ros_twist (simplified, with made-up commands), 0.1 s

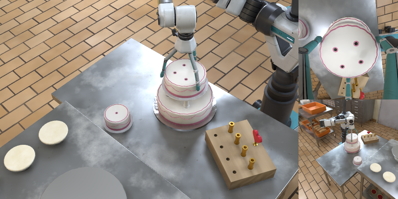R 511 -166 203, 1 0 -100, -80 60 0, 175, tips 0 -95 199, 83 48 199, -82 48 200. Base. Camera 1246 674 1292, -37 -56 -74, -80 60 -6

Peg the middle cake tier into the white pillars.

twist: {linear: {x: -0.002, y: 0.008, z: 0.125}, angular: {x: 0.00, y: 0.00, z: 0.00}}
gripper: {position: 0.175}
thumb: {thumb_x: 0.000, thumb_y: 0.000, thumb_z: 0.000}
index: {index_x: 0.000, index_y: 0.000, index_z: 0.000}
middle: {middle_x: 0.000, middle_y: 0.000, middle_z: 0.000}
cmd_vel: {linear: {x: 0.000, y: 0.000}, angular: {z: 0.00}}
